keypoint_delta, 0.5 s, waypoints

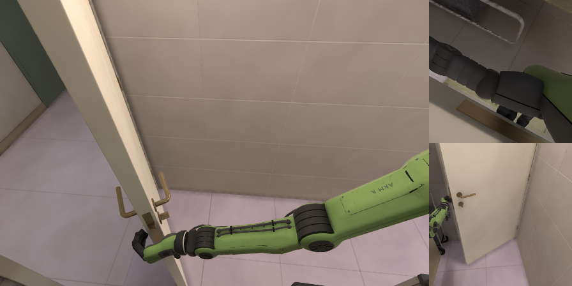R -237 705 282, -73 22 64, -65 6 -76, 13, tips 123 12 37, 20 38 112, 5 40 110, -11 40 108. Camera 1686, -1 72 69, 100 2 0

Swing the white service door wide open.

R534515512500494500504489508t500500500i500500500m500500500r500500500
